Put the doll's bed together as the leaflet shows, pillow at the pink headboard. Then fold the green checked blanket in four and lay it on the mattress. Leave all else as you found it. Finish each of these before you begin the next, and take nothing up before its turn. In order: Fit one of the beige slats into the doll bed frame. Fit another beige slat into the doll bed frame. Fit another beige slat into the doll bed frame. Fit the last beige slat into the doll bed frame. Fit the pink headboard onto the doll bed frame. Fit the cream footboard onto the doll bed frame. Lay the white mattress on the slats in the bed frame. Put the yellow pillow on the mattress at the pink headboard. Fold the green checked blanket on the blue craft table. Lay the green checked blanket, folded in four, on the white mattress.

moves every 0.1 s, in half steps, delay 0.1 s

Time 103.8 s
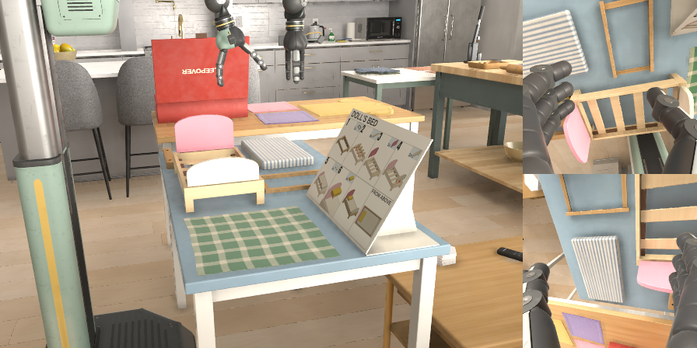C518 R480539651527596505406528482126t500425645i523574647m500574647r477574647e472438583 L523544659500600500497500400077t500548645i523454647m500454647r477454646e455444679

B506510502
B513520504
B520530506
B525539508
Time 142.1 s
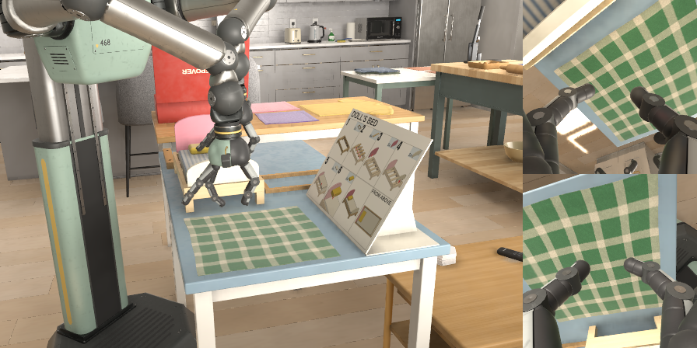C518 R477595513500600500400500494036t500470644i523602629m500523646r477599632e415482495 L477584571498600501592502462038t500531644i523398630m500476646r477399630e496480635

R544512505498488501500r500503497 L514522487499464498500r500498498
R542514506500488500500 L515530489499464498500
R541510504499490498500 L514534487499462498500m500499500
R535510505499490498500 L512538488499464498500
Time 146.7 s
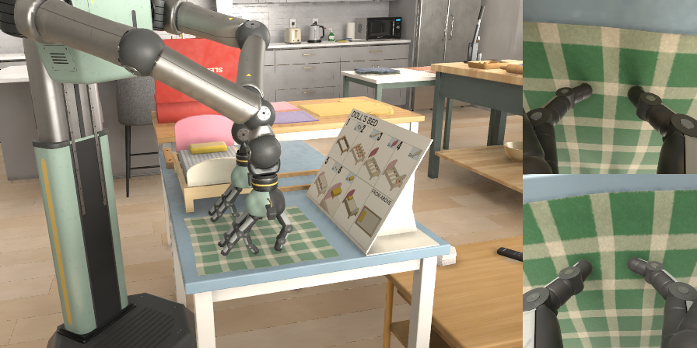C518 R495625515500600500402500478035t500473645i523603629m500525647r477602629e432512522 L484625564500600500598500521035t500527645i523399630m500474646r477399631e490510625

Rt500505500m500495500 L499502503t500495500
Rt500505500m500495500 Lm500504500
Rt500505500m500495500 Lt500495500m500504500
Rt500505500m500495500 Lm500504500
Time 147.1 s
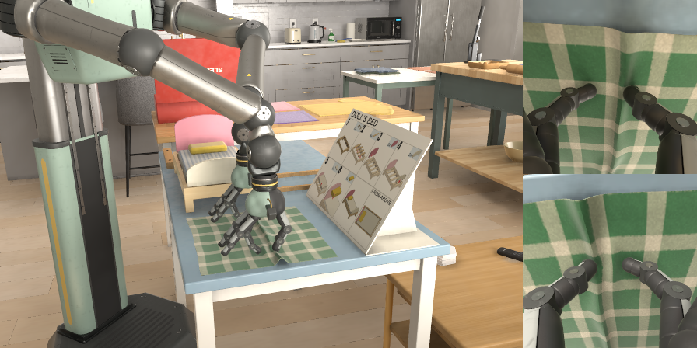C518 R495625515500600500402500478024t500478645i523603629m500520647r477602629e432512522 L484625564500600500598500521026t500523645i523399630m500479646r477399631e490510625

Rt500505500m500495500 Lt500496500m500504500r500498498
Rt500505500m500495500 Lt500496500m500504500
Rt500505500m500495500 Lt500496500m500504500
Rt500505500m500495500 Lt500496500m500504500
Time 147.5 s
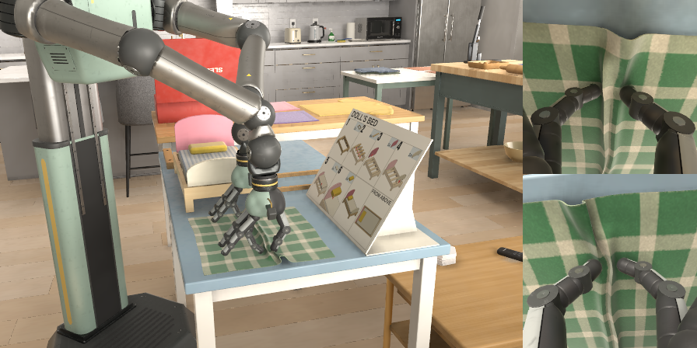C518 R495625515500600500402500478014t500483645i523603629m500514647r477602629e432512522 L484625564501600500598499521018t500519645i523399630m500483646r477400631e490510625

Rt500505500m500495500 Lt500496500
Rt500505500m500495500 Lt500496501m500504501
Rt500505500m500494500 Lt500496501
Rt500505500m500494500 Lt500496500m500504500
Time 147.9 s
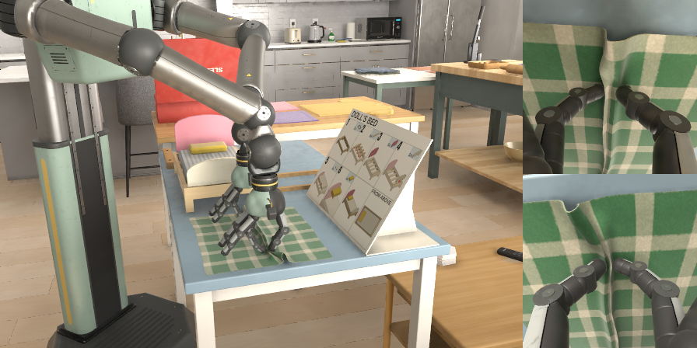C518 R495625515500600500402500478005t500488645i523603629m500510647r477602629e432512522 L484625565501600500598499521010t500515645i523399630m500487646r477400632e490510625

Rt500506500m500493500 Lt500495500m500505500
Rt500506500m500497499 Lt500495500m500505500
Rt500511495i500498502m500482491r500498502 Lt500495500m500505500
Rt500521489i500495505m500467480r500494505 Lt500495500m500506500
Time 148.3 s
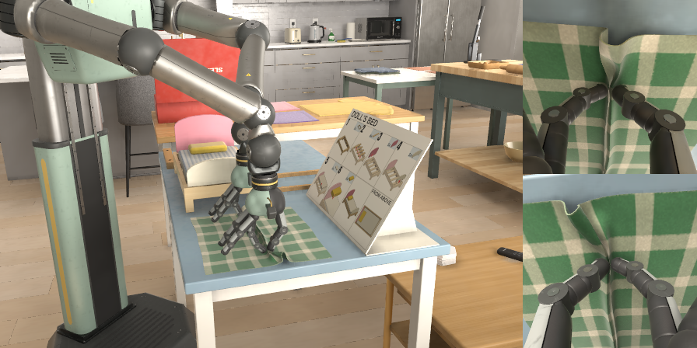C518 R495625515500600500402500478000t500491646i523603629m500509649r477602629e432511522 L484625564500600500598500521003t500511645i523399630m500490647r477400632e490510625

Rt500527483i500494505m500457469 Lt500497500m500501500
Ri500494505r500494505 Lt500489495i500501500m500517492r500499499
Ri500494505r500494505 Lt500480489i500503503m500531482r500502501
Ri500494505r500493505 Lt500473483i500506505m500541471r500505504
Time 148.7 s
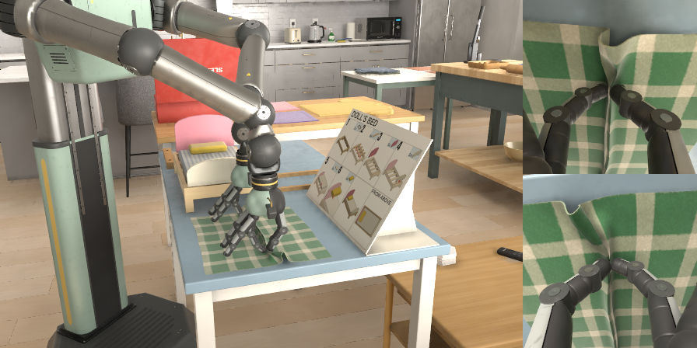C518 R495625515500600500402500478000t500492645i523597634m500508648r477597634e432511522 L484625564500600500598500521000t500509646i523399631m500491647r477400632e490510625

Ri500493505r500493505 Li500506505r500506504
Rr500493504 Li500506505m500540472r500504503
Rr500493504 Li500506504r500502502
Ri500497502
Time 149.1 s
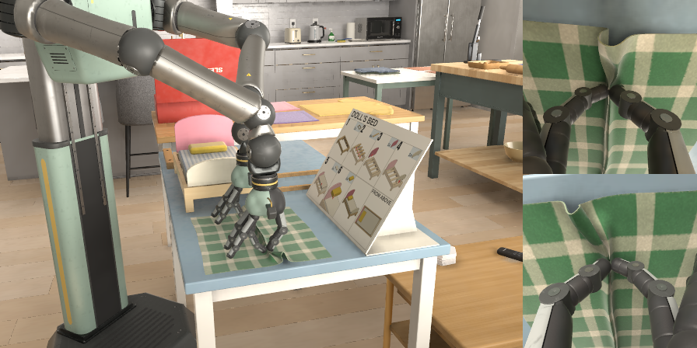C518 R495625515500600500402500478000t500492645i523589640m500508648r477587641e432511522 L484625564500600500598500521000t500508645i523407638m500492647r477411640e490510625

Ri500497502r500494503 Li500503502r500501500
R496502502 Li500505503
Ri500499500r500496502 L497500503r500503502
R496498502r500496502 L497498503r500505503
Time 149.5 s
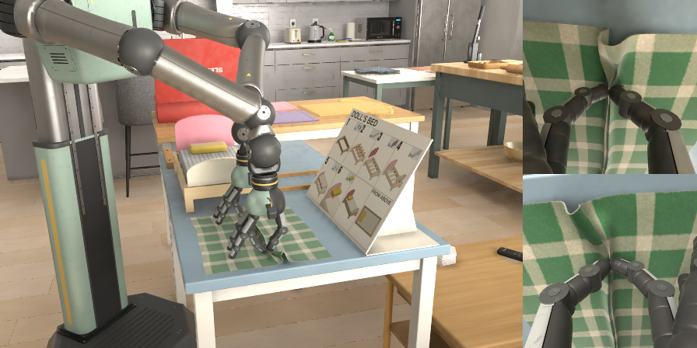C518 R495625515500600500402500478000t500492645i523586642m500508648r477581644e432511522 L484625564500600500598500521000t500508645i523413641m500492647r477412640e490510625

R496494502i500499500 L499494503i500503501
R496488500i500496502 L499486503i500503501r500502501
R496478502i500495503 L498478501i500503501r500502501
R496470502i500495502 L498472501i500504502
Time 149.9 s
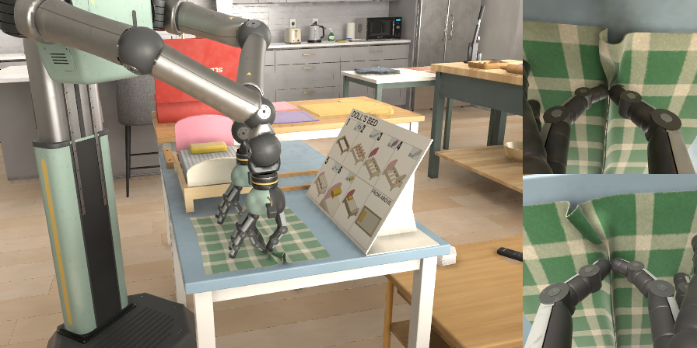C518 R495624515500600500402500478000t500492645i523585642m500508648r477578645e431510520 L484624565500600500598500521000t500508645i523417643m500492647r477416643e490509626

R496468502 L496470502i500505502r500502501
R496476502 L498476501e502482495
R496488502i500498501 L498488501
Lr500501500
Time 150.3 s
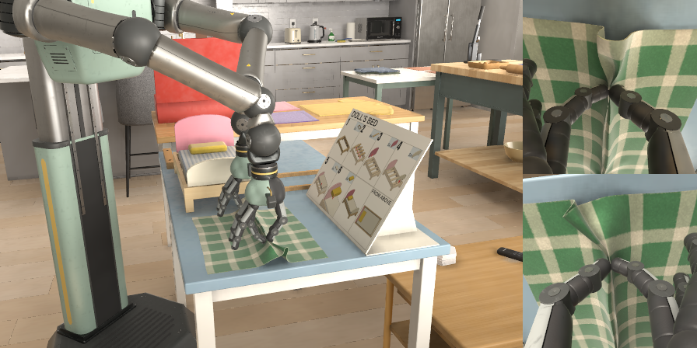C518 R495618515500600500402500478000t500492645i523579644m500508648r477578645e431506517 L484618565500600500598500521000t500508645i523422645m500492647r477418643e491505626

hold
Lr500502501
Lr500503501
hold
R496498500
Lr500501500
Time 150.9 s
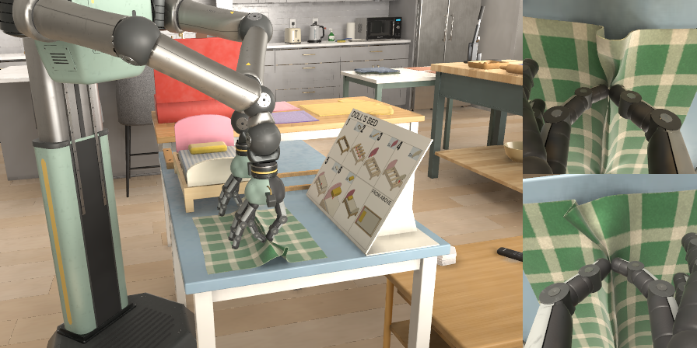C518 R495618515500600500402500478000t500492645i523578645m500508648r477578645e431505517 L484618565500600500598500521000t500508645i523423645m500492647r477421645e491505626

hold
hold
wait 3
R503472503 L506472504
R513444505 L515446504
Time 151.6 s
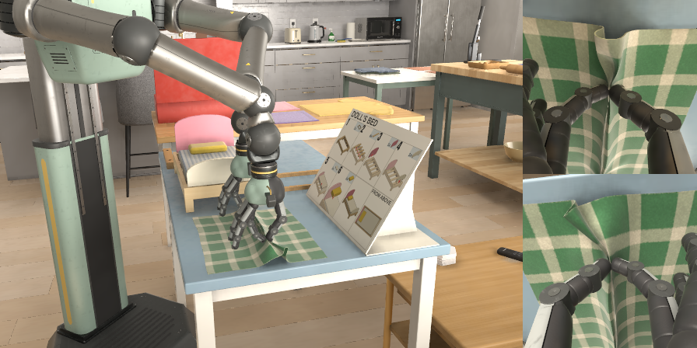C518 R495617515500600500402500478000t500492645i523578645m500508648r477578645e431505517 L484617565500600500598500521000t500508645i523423645m500492647r477423645e491505626

R518432505 L518434505
R517432508 L518432507
R518430507 L520430506
R518430507 L520428506
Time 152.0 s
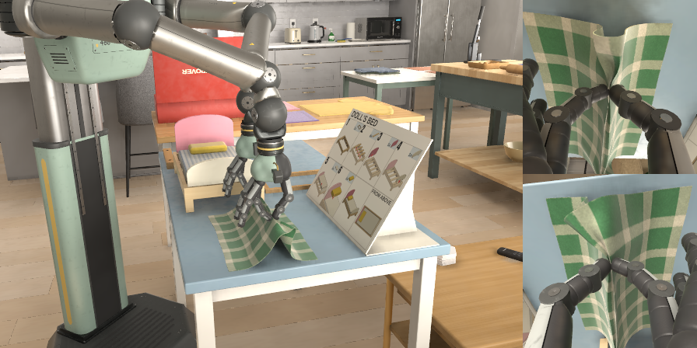C518 R500603516500600500402500478000t500492645i523578645m500508648r477578645e432497517 L489603566500600500598500521000t500508645i523423645m500492647r477423645e494497630

R518430505 L520430506
R518430505 L519432505
R516438506 L518440505e500462504
R511450504 L513450505
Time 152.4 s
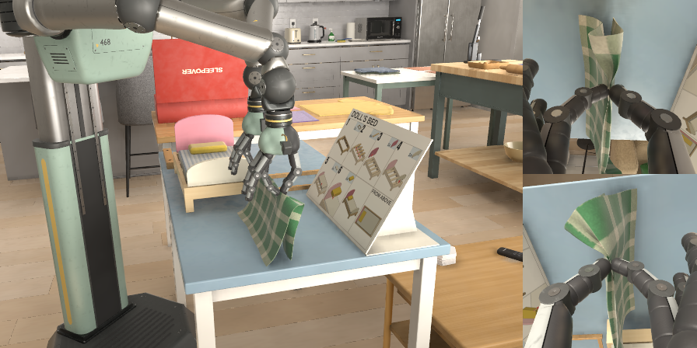C518 R505586517500600500402500478000t500492645i523578645m500508648r477578645e434488520 L494587567500600500598500521000t500508645i523423645m500492647r477423645e496485635

R503472503 L505470502
hold
hold
hold
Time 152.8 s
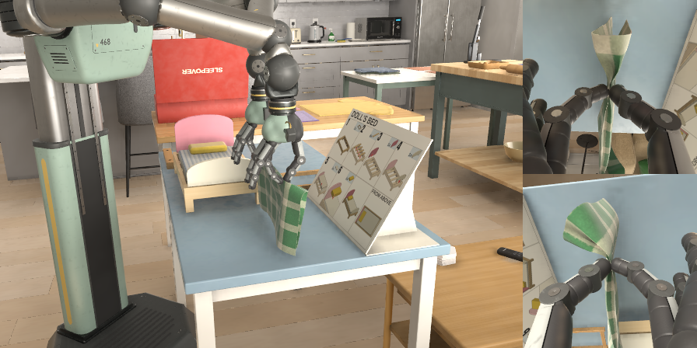C518 R506583517500600500402500478000t500492645i523578645m500508648r477578645e435486521 L495583567500600500598500521000t500508645i523423645m500492647r477423645e496483635

hold
hold
hold
L497500503
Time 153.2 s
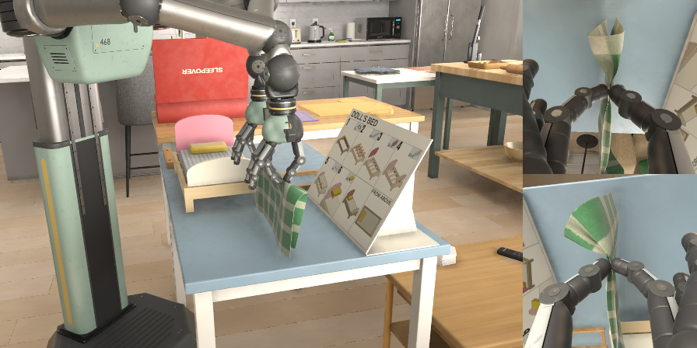C518 R506583517500600500402500478000t500492645i523578645m500508648r477578645e435486521 L495583567500600500598500521000t500508645i523423645m500492647r477423645e496483635

hold
hold
hold
hold
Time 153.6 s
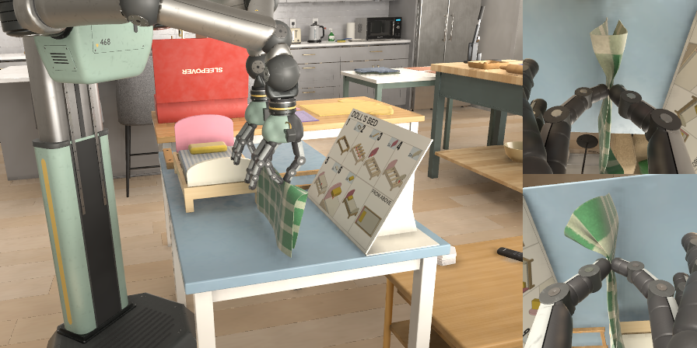C518 R506583517500600500402500478000t500492645i523578645m500508648r477578645e435486521 L495583567500600500598500521000t500508645i523423645m500492647r477423645e496483635

hold
hold
R481514497 L481514497
R465530494 L465530494
